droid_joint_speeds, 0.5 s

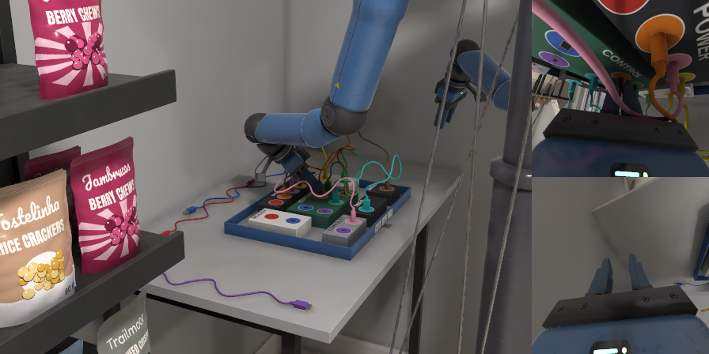R joints 6 5 103 0 -86 -34, 549 -263 980, 39 -4 -92, -43 87 -22, 32. L joints 15 13 66 38 -98 -116, 460 180 868, -11 -66 -74, 99 -17 0, 11. Torso joints 811. Base. Camera -1048 900 1468, 88 -34 -33, -36 -93 -1

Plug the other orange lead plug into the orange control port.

[-0.01, 0.01, -0.02, 0.00, 0.00, 0.01, 0.66, 0.00, 0.04, -0.13, -0.02, 0.07, -0.05, 1.00, -0.001, 0.000, 0.000, 0.000]
